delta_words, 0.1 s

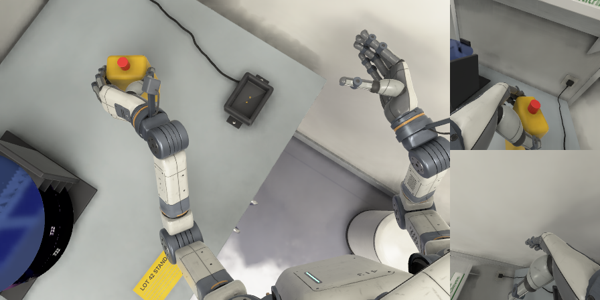R 251 682 269, -88 -3 47, 44 29 85, 96, tips 15 -12 123, 21 106 124, 4 106 125, -13 107 122, -28 104 102. L -201 800 283, -1 60 80, 100 0 2, 81, tips 15 7 123, 20 -89 126, 3 -89 126, -13 -89 122, -27 -78 109. Camera 1018, 1 99 14, 100 -1 0

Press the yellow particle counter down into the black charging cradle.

R right 0 L right 19 up 6 cw 9 close 15t500465502i500528496m501522496r501507500
